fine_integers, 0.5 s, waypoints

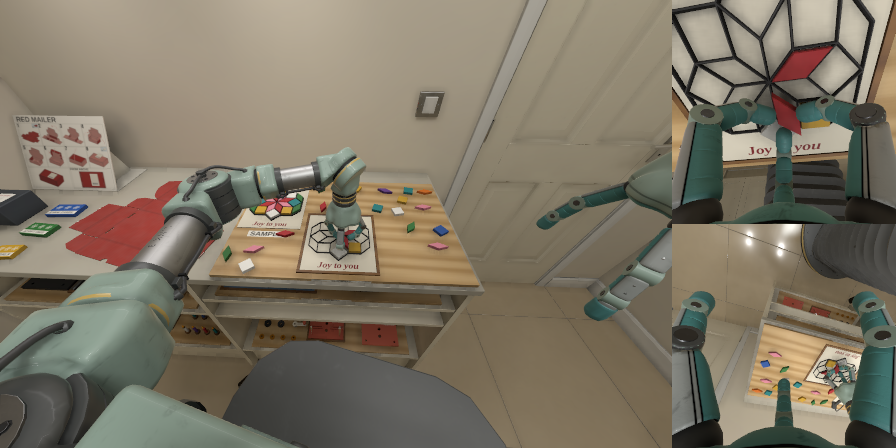R 361 -256 298, 0 0 -100, 0 100 0, 142, tips 0 -82 147, 71 41 147, -71 41 147. L 546 126 36, 0 0 -100, 58 -81 0, 22, tips 0 22 133, 15 -9 132, -15 -9 133. Base. Camera 106 21 524, 70 20 -68, 27 -96 0
36120,-25638,29765,-28,-31386,-20,14210,0,-8183,14668,7069,4080,14675,-7071,4080,14674,54605,12606,3614,-29899,-9552,-32,2201,0,2210,13303,1474,-913,13242,-1523,-877,13310,0,0,0

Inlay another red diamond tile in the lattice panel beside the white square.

36132,-25627,29775,-31,-31386,-27,14210,0,-8180,14669,7068,4079,14675,-7068,4079,14675,54680,12739,2948,-29990,-9269,-131,748,0,1841,13085,1346,-694,13118,-1401,-554,13183,0,0,-1
